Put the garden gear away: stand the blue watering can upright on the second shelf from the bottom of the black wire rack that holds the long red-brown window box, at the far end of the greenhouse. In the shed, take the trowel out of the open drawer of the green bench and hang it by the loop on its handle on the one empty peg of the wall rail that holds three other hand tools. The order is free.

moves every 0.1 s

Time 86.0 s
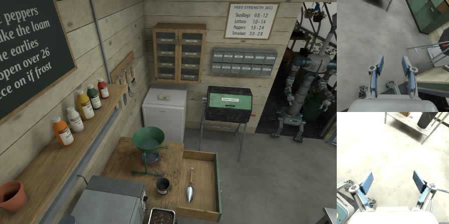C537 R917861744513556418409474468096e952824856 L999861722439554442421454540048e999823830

B547500495
B543500495
B539500496
B536500496
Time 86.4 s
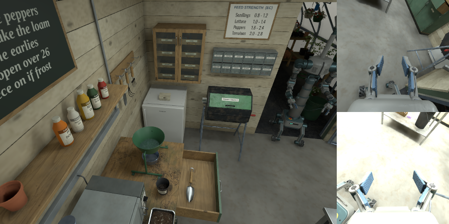C537 R910861727512556418408474469096e947824839 L992861703438554443422454542048e999823811

B533501496
B529501497
B525501498
B521500498
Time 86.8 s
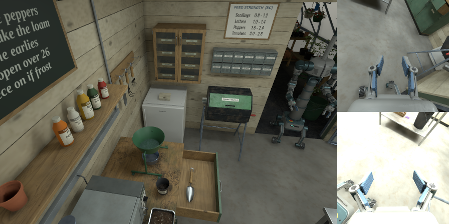C537 R905861715511556418408474470096e943824827 L987861691438554443422454542048e999823798

B517500498
B513500498
B509500499
B505500500
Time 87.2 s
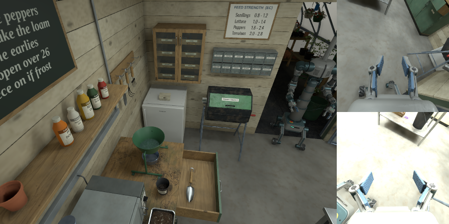C537 R903861710511556418408474471096e942824821 L985861685437554443422454543048e999823792

B503500499
B505501497
B510502494
B517504491
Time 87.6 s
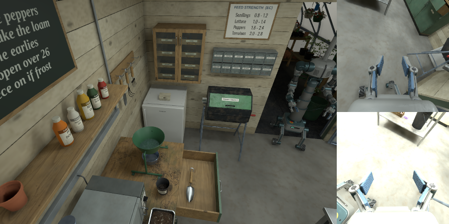C537 R902860709510555417408474472096e941824819 L983860683437553444422454544048e999823789

B523505488
B529506485
B535507482
B540509480
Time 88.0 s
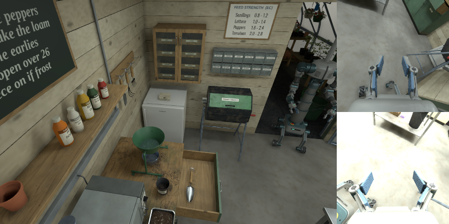C537 R897860700506555417406474476096e941824808 L977860671434553447424454547048e999823774

B545509477
B550510474
B554510472
B558511471
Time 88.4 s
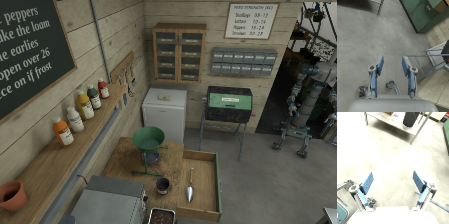C537 R887861685500556417405474483096e939824790 L965861650431553452428454553048e999823748

B562512469
B565513467
B567513465
B569513464
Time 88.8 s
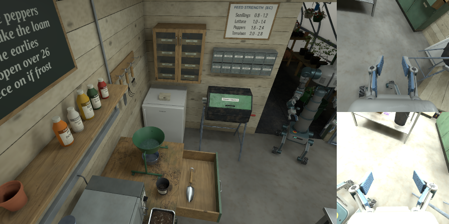C537 R872861666492556417404474492096e935824766 L946861624426554459434454559048e999823715

B571513463
B572513463
B572513463
B572513463
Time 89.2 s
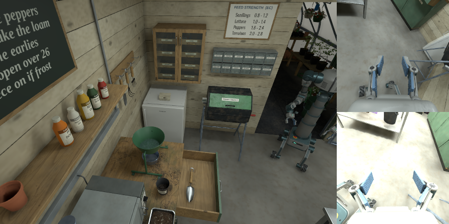C537 R854861648483556419403474503096e927824740 L923861597422554468441454566048e999823679

B571513463
B570513464
B569513465
B567513466
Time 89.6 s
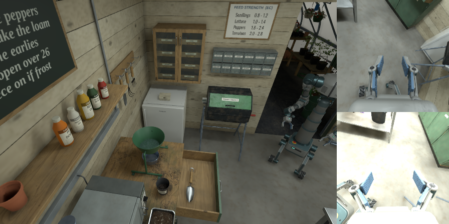C537 R834861632474556421404474514096e917824715 L896861574419554476449454572048e993823646

B563512467
B560511469
B557511471
B553510473
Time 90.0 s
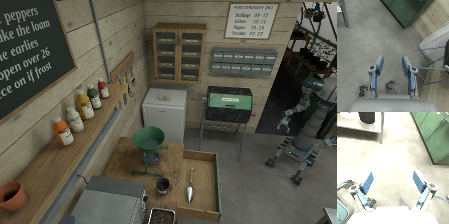C537 R817861621467556424406474522096e906824695 L875861558417554483455454576048e975823619

B548509475
B544509477
B539508480
B533507483
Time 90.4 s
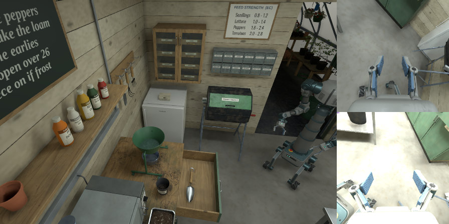C537 R800861612461556427408474529096e896824681 L853861545416554490461454580048e960823600

B527506486
B521505489
B515503492
B509502495
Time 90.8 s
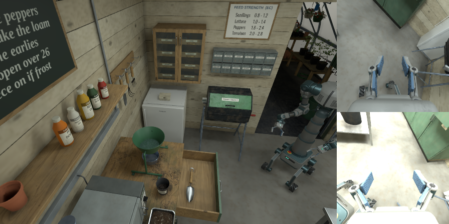C537 R793861609459556428409474533096e891824674 L843861539416554493464454581048e952823591

hold
hold
R501498501 L501499501499500500500
R499496499500499500500 L499500500495499501500
